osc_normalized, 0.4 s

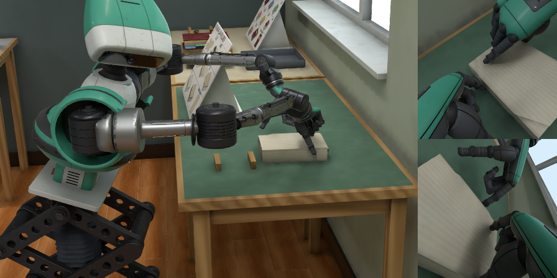R 641 199 44, 38 13 -92, 0 99 14, 66, tips 15 -8 124, 14 102 125, 6 43 74, -10 41 66, -21 39 59. L 554 312 42, -26 -33 -91, -95 25 18, 71, tips 15 12 123, 15 -105 123, 6 -44 74, -10 -40 66, -22 -39 60. Base. Camera 500 -1733 760, -8 94 -34, 100 7 -4

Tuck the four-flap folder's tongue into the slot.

[0.000, -0.015, 0.010, 0.055, 0.006, 0.002, -0.25, 0.000, 0.000, 0.000, 0.006, -0.005, 0.004, 0.000, 0.000, 0.000, 0.000, 0.000, 0.000, 0.000, 0.000, 0.000, -0.003, 0.090, 0.050, 0.032, -0.003, -0.054, -0.45, 0.000, 0.000, 0.000, 0.003, 0.032, 0.010, 0.000, 0.000, 0.000, 0.000, 0.000, 0.000, 0.000, 0.000, 0.000, 0.000, 0.000, 0.000]
